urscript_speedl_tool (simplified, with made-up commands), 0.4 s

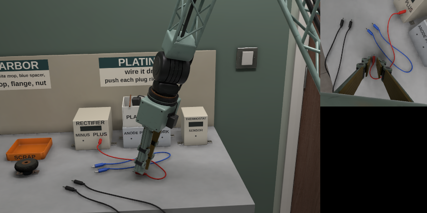R -67 542 1040, -27 95 13, 43 0 90, 24. Base. Camera 584, -1 32 95, 100 2 0

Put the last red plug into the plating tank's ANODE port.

speedl(in_tool([-0.011, 0.000, 0.032, 0.00, 0.00, 0.00]), a=5)
rq_move(221)
set_base([0.000, 0.000, 0.000])
